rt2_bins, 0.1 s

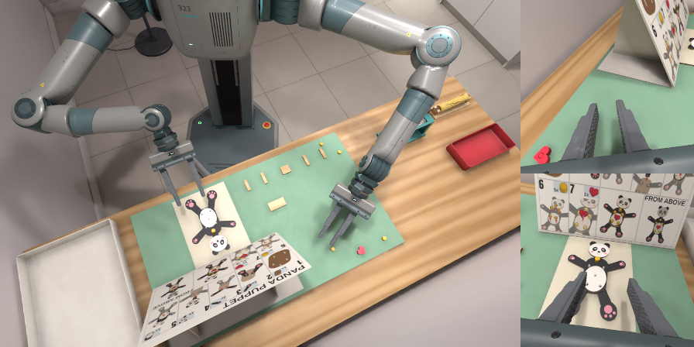R 600 -39 112, 68 33 -65, 43 -90 0, 67. L 700 395 67, 68 -43 -60, -53 -85 1, 30. Base. Camera 893 181 1005, -39 0 -92, -4 100 1

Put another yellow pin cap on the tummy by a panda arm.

0 128 128 128 128 128 128 122 132 132 126 128 129 131 196 128 128 128
